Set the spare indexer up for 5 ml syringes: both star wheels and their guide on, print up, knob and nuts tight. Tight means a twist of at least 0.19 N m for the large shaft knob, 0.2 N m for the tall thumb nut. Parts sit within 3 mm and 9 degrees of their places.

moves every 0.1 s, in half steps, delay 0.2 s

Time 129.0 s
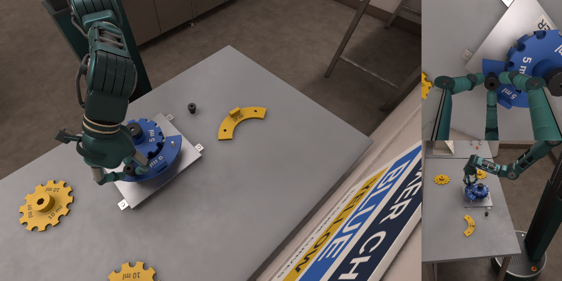C558 R444622306500600501554499584029t500477650i519511652m479512652e429571381

R500500500500448498500t500511496i487492493m513492493
R498500500500508498500t500523489i473485481m526485482
R500500498500562500500t500531482i464479468m536479469
R500498498500596502500t500525485i465480470m535480471
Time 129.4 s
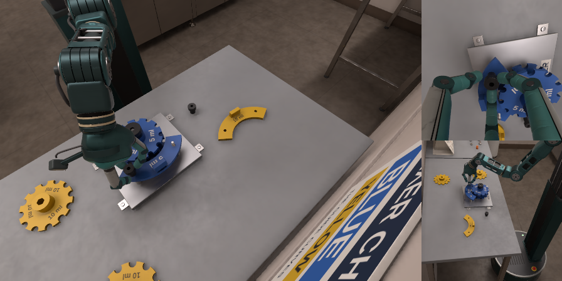C558 R444622306500600500495500600024t500476652i516509652m484509652e424574386

R500498500500610502500
R500498500498616500500t500523487
R500498498498616500500m534481472
R500498498500616502500
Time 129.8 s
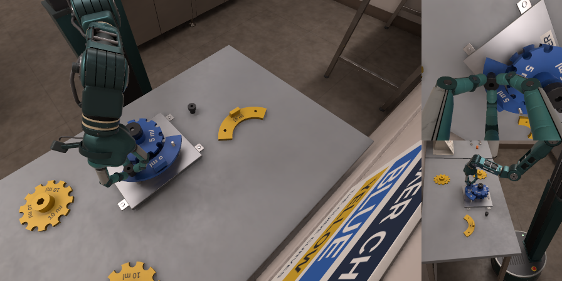C558 R444622306501600501551499586018t500482649i514508651m485508651e428572382

R498496498500608502500t500513493i478488486m521488487
R498496498500592502500t500501499i498499499m502499499
R498496500500554500500t500499500i501500500m499500500
R498498500502494500500t500499500i501500500m499501500
